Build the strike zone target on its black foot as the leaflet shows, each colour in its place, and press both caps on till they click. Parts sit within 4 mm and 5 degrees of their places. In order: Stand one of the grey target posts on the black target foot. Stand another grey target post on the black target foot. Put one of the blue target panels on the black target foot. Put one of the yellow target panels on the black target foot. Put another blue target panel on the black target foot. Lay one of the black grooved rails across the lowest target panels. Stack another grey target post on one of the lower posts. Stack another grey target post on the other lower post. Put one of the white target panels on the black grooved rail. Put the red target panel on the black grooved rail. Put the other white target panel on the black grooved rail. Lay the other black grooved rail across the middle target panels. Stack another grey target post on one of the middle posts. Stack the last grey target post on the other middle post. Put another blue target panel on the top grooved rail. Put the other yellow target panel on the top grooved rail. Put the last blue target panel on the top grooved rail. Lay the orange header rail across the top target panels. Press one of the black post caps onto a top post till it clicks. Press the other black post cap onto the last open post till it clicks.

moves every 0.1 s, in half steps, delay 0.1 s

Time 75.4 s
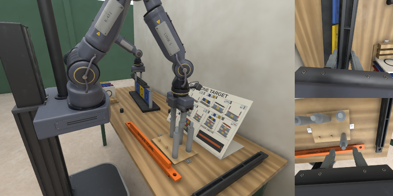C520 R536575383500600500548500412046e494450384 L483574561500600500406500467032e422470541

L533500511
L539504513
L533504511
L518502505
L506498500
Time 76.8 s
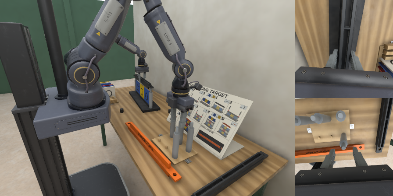C520 R536575383500600500548500412046e494450384 L491575564500600500406500467032e428476542

L499498498
L499502498
L500504500
L500506500
L499508498
L498510499
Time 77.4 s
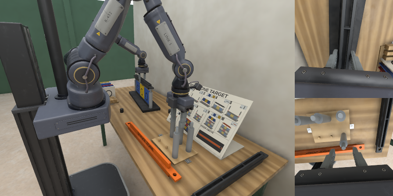C520 R536575383500600500548500412046e494450384 L492577564500600500406500467032e428477542

L498508499
L498508499
L499508498
L499508498
L498508499
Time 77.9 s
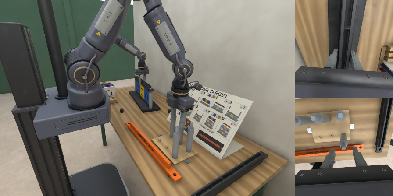C520 R536575383500600500548500412046e494450384 L492580564500600500406500467032e429478542

L498508499
L498508499
L500508500
L499508498
L499508498
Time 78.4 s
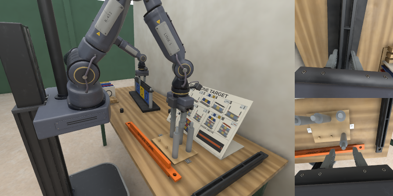C520 R536575383500600500548500412046e494450384 L492583564500600500406500467032e430480543

L498508499
L498508499
L498506499
hold
L498498501
hold
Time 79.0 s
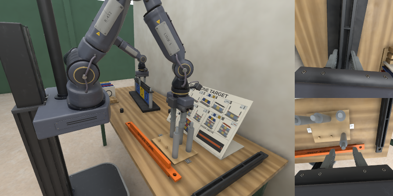C520 R536575382500600500548500412046e494450384 L492585564500600500406500467032e431481543

hold
hold
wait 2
R498524501 L498498499500500500518
R501550502
R501574502 L499496498
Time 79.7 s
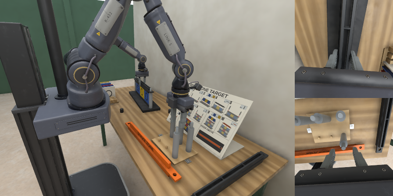C520 R536579383500600500548500412046e498453385 L491585564500600500406500467032e431481543

R500580500
R498572499
R498556499500500500472 L498494499
R498532501 L498472499
R498512501 L495446497500498500500
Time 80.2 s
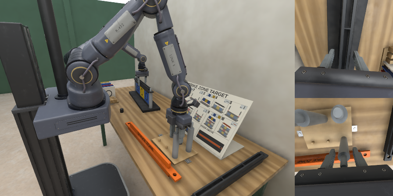C520 R536596383499600500548500412046e508464386 L492584564500600500406500467050e430481543

L484424494500484500500
L467420489500468500500
L456436486500456500500
L454460485500452500500
L454478485500452500500
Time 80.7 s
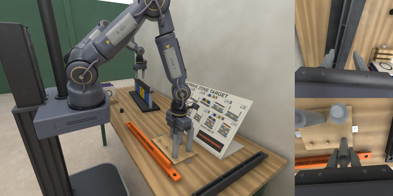C520 R536597383499600500548500412027e509465386 L485567562500600500417500445050e421466537

L452484485500452500500
L451488483498450501500
R499494498 L451490483498450501500
R499470498 L451490483500450500500
R498438501 L451490483500452500500
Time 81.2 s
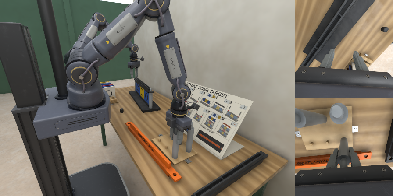C520 R536597383499600500548500412027e509465386 L474563558500600499445500416050e415459533

R495408512 L453490483500452500500
R493390527 L451490483500450500500
R487394556 L451490483500450500500
R483410582 L451490483500450500500
R479436604 L452490485500452500500
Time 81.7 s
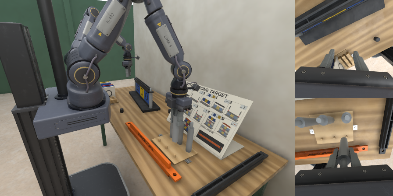C520 R534573391500600500548500412027e490447389 L461561553500600500492500400050e407450525

R476456616 L452490485498450501500
R475470620 L451490483498450501500
R477472618e474492560 L451492483500452500500
R476472622 L451490483500452500500
R474472623 L453490483500452500500
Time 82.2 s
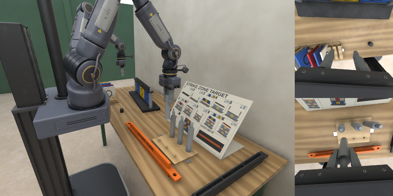C520 R528562422499600499548500412027e481444403 L448559549501600500536500407050e400444519

R476474622 L453490483501452502500
R475472620 L456490484501454502500
R475472620 L464492486500462500500
R476472622 L474494489500472500500
R477474619 L486496494500486500500
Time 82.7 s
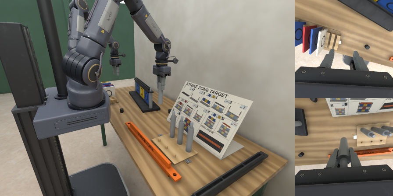C520 R522556451499600499548500412027e476445415 L438557546500600500567500426050e394441514

R477472619
R475472620
R475472620
R475472620
R476472622
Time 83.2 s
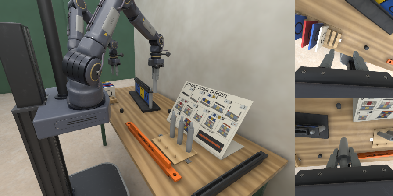C520 R515548486499600499548500412027e472453435 L437556545500600500572500431050e393441513

R477480618e488556572
R478492609
R487518569
R494538529
R499530504
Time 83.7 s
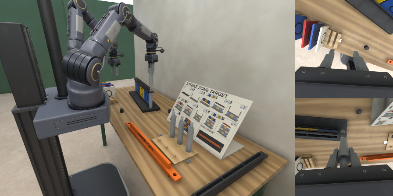C520 R510548512499600499548499412027e470466449 L437557545500600500572500430050e393441513

hold
hold
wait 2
R501498496
hold
R501496496
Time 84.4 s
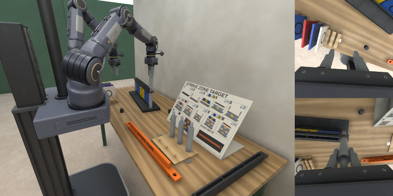C520 R510551512499600500548500412027e470466449 L437557545500600500572500430050e393441513

hold
hold
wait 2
R498500499
R498504499
R498506499
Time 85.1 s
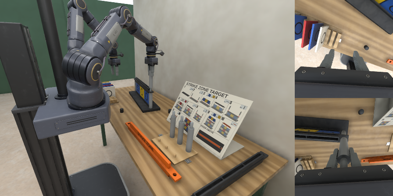C520 R510551512499600500548500412027e470467450 L437557545500600500572500430050e393441513

R499508496
R499508496
R499508496
R499508498
R499508498
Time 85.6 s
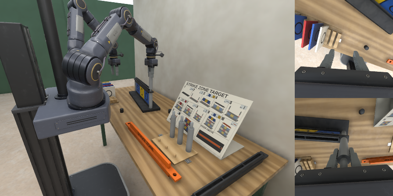C520 R510554512499600500548500412027e471467450 L437557545500600500572500430050e393441513

R499508498
R499510496
R499510496
R499508496
R499508496
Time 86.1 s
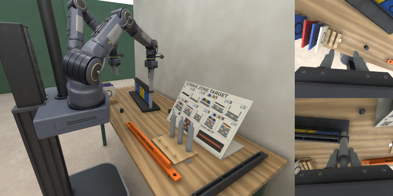C520 R510557512499600500548500412027e471468451 L437557545500600500572500430050e393441513

R499508496
R499508498
R499506498
hold
hold
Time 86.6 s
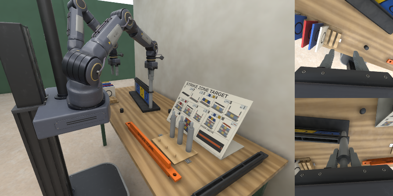C520 R510558512499600500548500412027e471469451 L437557545500600500572500430050e393441513

R499504496499500498519
hold
hold
L501498496
R499498498500500500500
R499492498 L500498494500500500496
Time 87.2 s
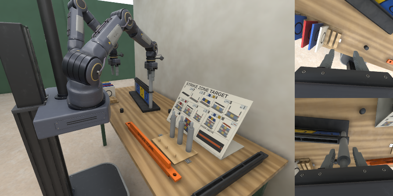C520 R510559512500600499548500412046e471469451 L437557545500600500572500430050e393441513

R499470498 L512500476499502498500
R499442498 L525504451501504498500
R499408496 L540508423505504496500
R501388496 L550510408505504494500
R503374491 L559512397504506493500
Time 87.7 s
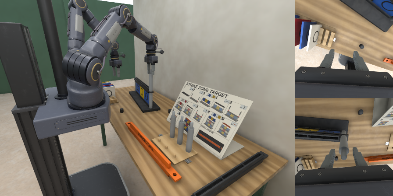C520 R510542512500600500548500412046e470464447 L445558531503600502570500428050e395440511

R508386477500500500504 L560514394504506493500
R525434443 L563512396504506493500
R542488410 L563512398504506493500
R550528393 L567512397505506494500
R550544393e515470452 L568512398503506495500
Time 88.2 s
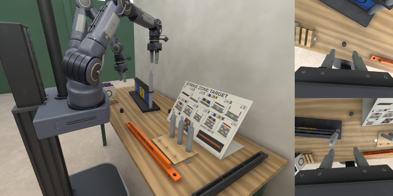C520 R517528499500600500548500412050e471455438 L460562508508599506566499425046e406440509

R546550396 L568512405502506493500
R546550395 L570512404504506493500e581512457
R546548396 L570512406504506493500e577516450
R548548396 L574512405504506493500
R548550394 L576512406504506493500
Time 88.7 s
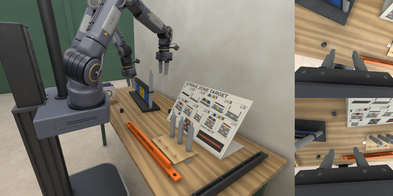C520 R531543469500600500548500412050e478449423 L481566480514599510561499421046e432444495

R546550396 L575512409504506493500
R547550398 L576512411504506493500
R548550396 L580512411504508493500
R547548398 L581512413502508493500
R547548398 L581512415503506495500
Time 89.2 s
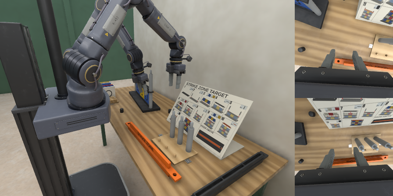C520 R544556442500600500548500412050e488451413 L502569457520597512556499417046e448452477

R547550398 L582510417505506494500e551550445
R546550396 L584510417504506493500e549556446
R546548401 L583512421504506493500e545558447
R546548396 L587512420504506493500e544566443
R547550398 L585510422504506493500e542572444
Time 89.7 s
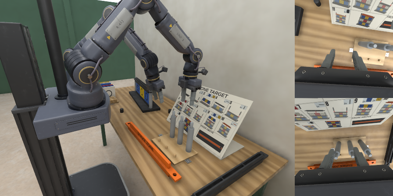C520 R558570415500600500548500412050e501458403 L525573435525595515552500414046e461467462

R546550401 L581508428504506493500
R546548401 L565506445502506493500
R546548396 L549504460501504496500
R547548398 L525500480
R546548401
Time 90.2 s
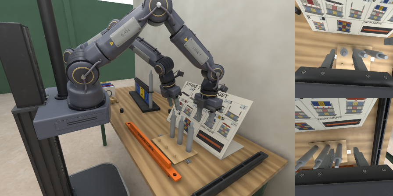C520 R571584388499600500548500412050e513471390 L541575422529594517549500413046e467482453

R544548401e539570455
R547548398
R547550398
R544546403
R534536423
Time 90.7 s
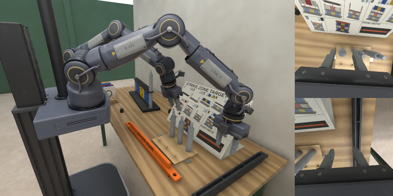C520 R583596364499600500548500412050e521487380 L541575422530594516548500412046e467481453

R524524447
R510512472499502498500
R502502491
hold
hold
hold
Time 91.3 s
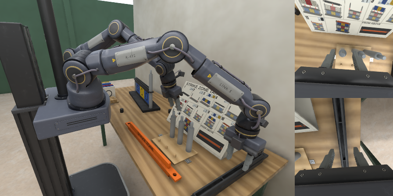C520 R587601354500600500548500412050e524499373 L541575422530594516548500413046e467481453

hold
R497496503
R497496505 L497500503
hold
L497498503
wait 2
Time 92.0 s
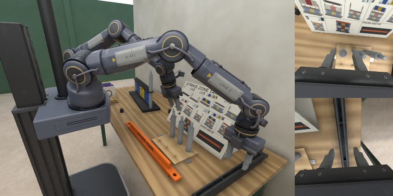C520 R587600355500600500548500412050e524499373 L541575422530594516548500412046e467481453

L499524502
L499550502
L497574503
L498580501
L498576501
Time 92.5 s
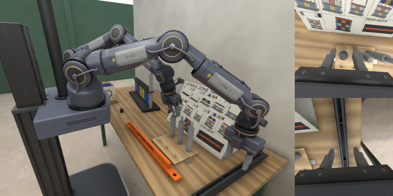C520 R587601355500600500548500412050e524499373 L541588423529594516548500413046e470489451

L498558501499500498472
L496532501
L498510501
hold
hold
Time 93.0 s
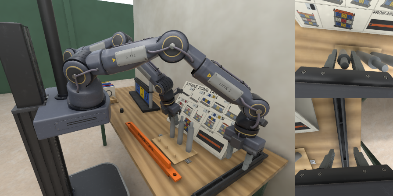C520 R587600355500600500548500412050e524499373 L541597423530594516548500413029e471495449

L496498501
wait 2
L498470501
L497440503
L493406511
L484392524e480424537
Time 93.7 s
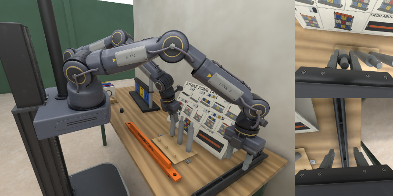C520 R587601355500600500548500412050e524499373 L541589423530594516548500412027e469487451

L473394550
L460416577
L451442596
L446464606
L443478611
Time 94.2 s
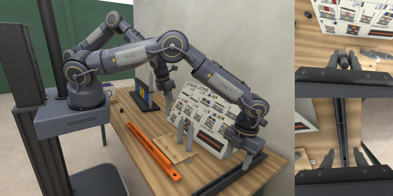C520 R587600355500600500548500412050e524499373 L532568440530594516548499412027e459464467

L443480609
L442480613
L443482611e459462573
L442482613
L445482610
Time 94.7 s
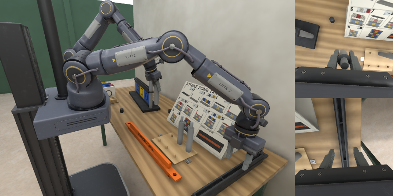C520 R587600355500600500548500412050e524499373 L517563469530594516548499412027e447452486

L447482610
L448480613
L451480615
L452482619
L453482616
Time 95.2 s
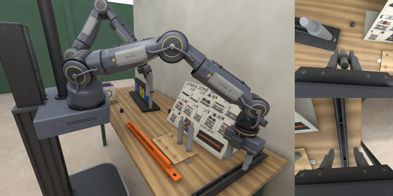C520 R587600355500600500548500412050e524499373 L504559499530594516548499412027e431446503

L457482615
L461482616
L461482620
L464482617
L466480617
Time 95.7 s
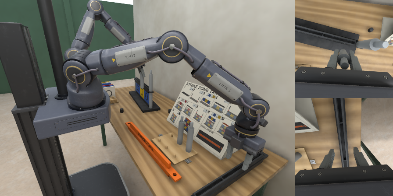C520 R587600355500600500548500412050e524499373 L494555526530594516548499413027e419446514

L469480620
L469482622
L472482623
L475484618
L475482620e485532546
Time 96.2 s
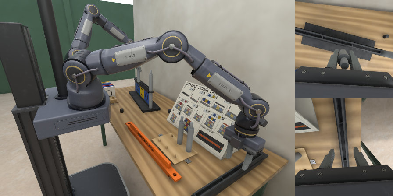C520 R587600355500600500548500412050e524499373 L486550558530594516549499413027e409449524

L477482619
L476482622501500502500
L477482619
L477482619
L476484622502500499500
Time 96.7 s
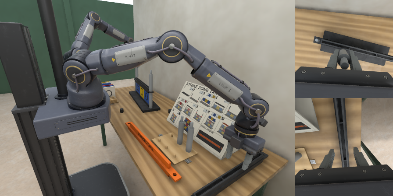C520 R587600355500600499548500412050e524499373 L480545592529594515548499412027e407461538

L475490620
L478502609
L487524569
L493540531
L498528507
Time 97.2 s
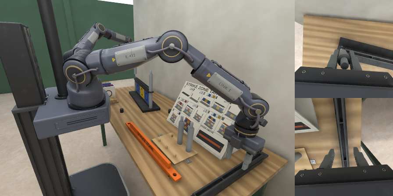C520 R587600355500600499548499412050e524499373 L475548618529594515548499412027e411476548

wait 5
L499498498
hold
hold
hold
L499498498
L501498498
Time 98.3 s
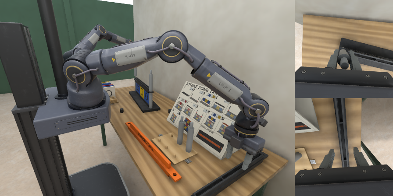C520 R587600355500600499548499412050e524499373 L475550618529594516548500412027e411476548

L501502498
L499506498
L498508499
L498510499
L498510499
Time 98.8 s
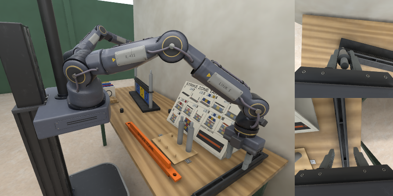C520 R587600355500600499548499412050e524499373 L476552618529594516548500412027e411477548

L498510499
L498508499
L498510499
L498510499
L498508499
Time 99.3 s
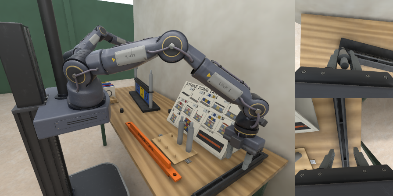C520 R587600355500600499548499412050e524499373 L476556618529594516548500412027e411478549

L499508498
L499508498
L498508499
L498508499
L498508499
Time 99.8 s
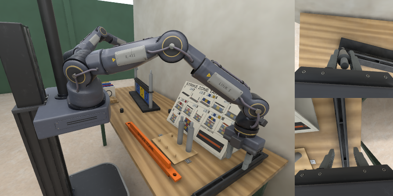C520 R587600355500600499548500412050e524499373 L476558618530594516548500412027e411479550

hold
hold
L499504498498500501519
hold
hold
L499504496500500500500
